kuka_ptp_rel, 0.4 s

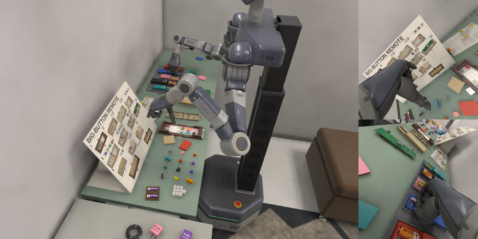R joints 62 52 -55 57 76 -102 -105, 462 -402 11, 1 0 -100, 0 100 0, 0, tips 18 41 103, 20 53 106, 6 44 64, -10 41 58, -21 41 52. L joints 93 51 -61 126 62 -94 5, 388 329 203, 1 0 -100, -99 10 -1, 72, tips 15 12 123, 15 -106 124, 6 -44 74, -10 -40 66, -22 -39 60. Torso joints 577. Base. Camera 164 1177 915, 13 -76 -63, -98 -19 3

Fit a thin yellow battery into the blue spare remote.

R: PTP_REL {A1 0.49, A2 0.25, A3 0.40, A4 1.94, A5 0.23, A6 -1.20, A7 1.50}
R: SET_index({index_x 0.0, index_y 1.7, index_z 0.2})
R: SET_middle({middle_x 0.0, middle_y -0.1, middle_z 2.0})
R: SET_ring({ring_x 0.3, ring_y 0.2, ring_z 1.4})
R: SET_little({little_x -0.3, little_y 0.0, little_z 1.0})
L: PTP_REL {A1 -0.63, A2 -0.73, A3 -1.00, A4 0.88, A5 -1.43, A6 0.15, A7 1.16}
L: GRIP(60.7)
L: SET_thumb({thumb_x -0.1, thumb_y -9.0, thumb_z 1.3})
L: SET_index({index_x 0.3, index_y 14.6, index_z 0.2})
